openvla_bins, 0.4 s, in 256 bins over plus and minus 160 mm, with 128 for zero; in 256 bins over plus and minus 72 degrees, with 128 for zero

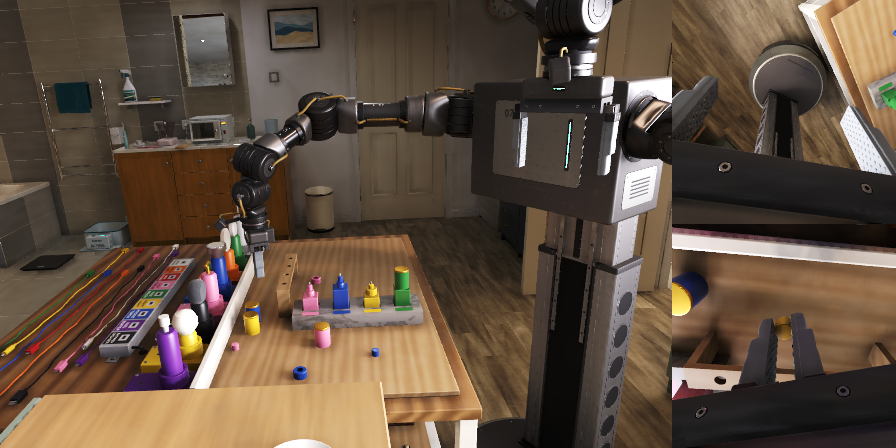R -198 121 1250, 4 95 30, -30 -27 91, 14. L 331 -92 721, 5 95 30, -72 -17 67, 110. Base. Camera 580, -5 -95 -30

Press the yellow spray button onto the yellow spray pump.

189 111 97 127 105 121 1 128 128 128 128 128 128 255 128 128 128
